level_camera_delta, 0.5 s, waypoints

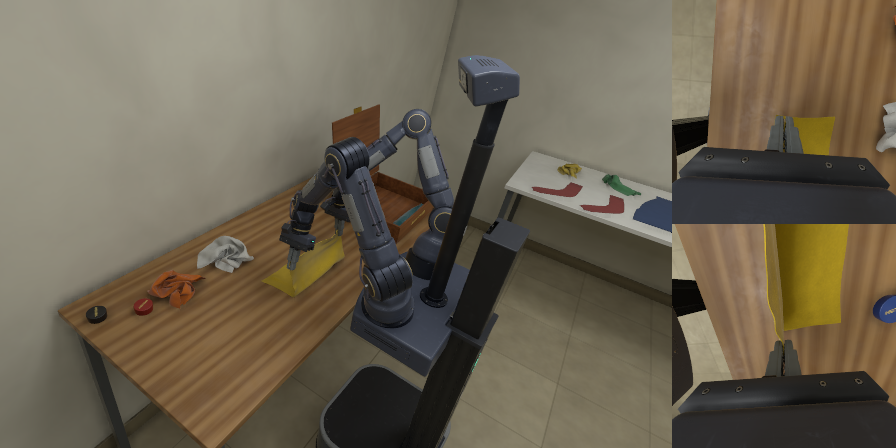R 106 874 1274, 6 100 -4, -81 8 59, 2. L -56 873 1050, -14 94 -32, -83 7 56, 2. Base. Camera 1006, 6 55 83, 99 -11 0

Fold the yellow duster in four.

R473522519495500493498 L473521520495498493498 B500500500
